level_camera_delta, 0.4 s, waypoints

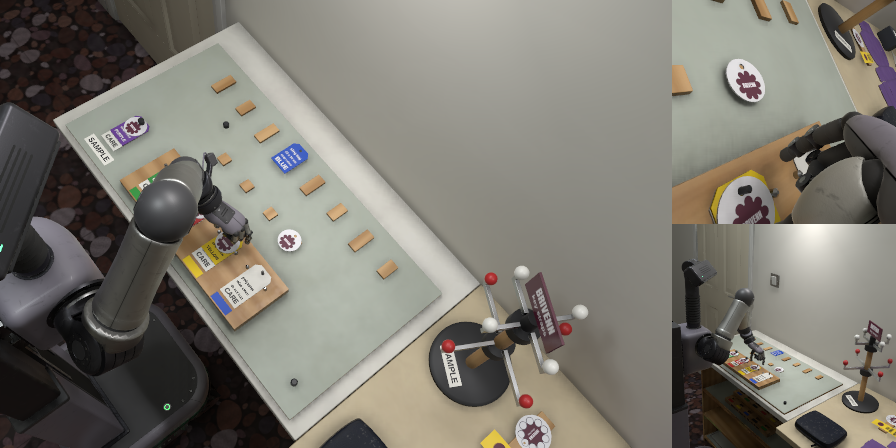R -85 1243 542, -4 100 -4, 89 2 -46, 42, tips 13 2 104, 13 76 106, 5 36 62, -8 34 55. Base. Camera 1314, 10 90 42, 99 -11 0

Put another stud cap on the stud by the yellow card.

R635491610504546495499t499501500i500499500m500500500r500500501 B500500500
